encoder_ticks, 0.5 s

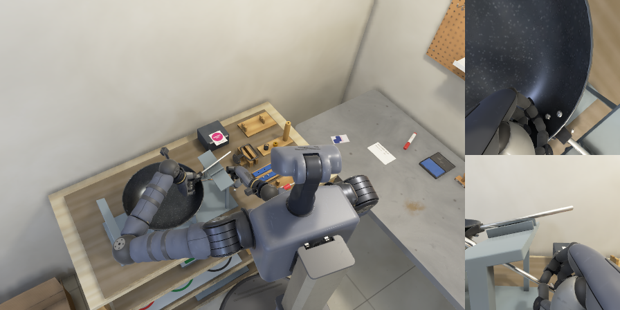R joints 11 17 -53 108 -30 -36 89, 484 77 107, 40 66 -64, 88 -8 46, 0, tips 18 41 105, 19 55 107, 7 45 63, -11 43 56, -22 42 51. L joints 36 61 -41 117 81 -79 138, 460 196 180, 12 -86 -49, -2 -50 87, 0, tips 18 -38 106, 20 -50 105, 7 -45 63, -10 -43 57, -22 -42 51. Torso joints 729. Base. Camera -417 386 1478, 58 -22 -78, -33 -94 2
2173,2244,1443,3277,1712,1642,3057,0,18,41,105,19,55,107,7,45,63,-11,43,56,-22,42,51,2463,2742,1584,3378,2973,1148,3619,0,18,-38,106,20,-50,105,7,-45,63,-10,-43,57,-22,-42,51,729,0,0,2048

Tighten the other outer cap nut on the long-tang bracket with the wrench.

2509,2354,1293,3236,2472,1514,2863,0,22,63,90,28,26,73,7,45,63,-10,43,56,-22,42,51,2464,2740,1582,3375,2975,1146,3622,0,18,-45,102,21,-46,104,7,-45,63,-10,-43,56,-22,-41,52,729,0,0,2048
